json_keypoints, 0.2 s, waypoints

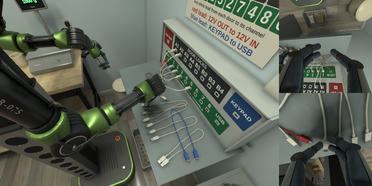R 405 -12 37, -12 1 -99, -16 -99 0, 11, tips 0 -14 144, 12 15 146, -12 13 147. L 252 259 164, 37 -8 -93, 21 98 0, 24, tips 0 21 145, 12 -20 147, -12 -20 146. Base. Camera 267 -428 657, 16 62 -76, 95 -31 -5
{"right": {"points": [419.0, -13.8, 156.3, 407.6, 3.0, 37.1, 402.6, -27.3, 37.2], "thumb": [0.0, -13.7, 144.5], "index": [11.5, 14.9, 146.1], "middle": [-11.5, 13.2, 146.7]}, "left": {"points": [207.7, 267.8, 275.5, 256.5, 279.9, 164.3, 247.5, 237.2, 164.3], "thumb": [0.0, 20.8, 145.1], "index": [11.5, -19.9, 146.9], "middle": [-11.5, -19.9, 146.4]}, "base": [0.0, 0.0, 0.000]}

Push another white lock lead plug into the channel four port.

{"right": {"points": [406.3, -14.7, 197.0, 423.0, -7.9, 77.9, 423.5, -28.1, 78.6], "thumb": [0.0, -3.6, 140.4], "index": [11.5, 6.9, 143.1], "middle": [-11.5, 3.2, 142.7]}, "left": {"points": [207.2, 267.7, 275.4, 256.1, 279.7, 164.4, 247.2, 237.2, 164.3], "thumb": [0.0, 20.4, 144.7], "index": [11.5, -19.5, 146.5], "middle": [-11.5, -19.2, 146.3]}, "base": [0.1, 0.0, 0.000]}
